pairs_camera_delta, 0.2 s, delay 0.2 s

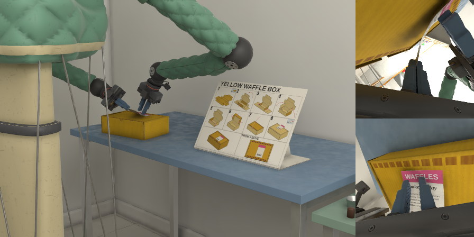R -162 -40 2333, -39 80 46, 70 58 -42, 16. L -230 -52 2277, 69 45 -57, 60 -79 9, 0. Base. Camera 509, -1 -98 -19

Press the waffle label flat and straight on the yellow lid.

R: position x=+1 y=+8 z=+2 rotation rx=+0.1 ry=+0.0 rz=+0.0 | L: position x=+0 y=+0 z=+0 | base forward=+0 left=+0 turn_left=+0.0
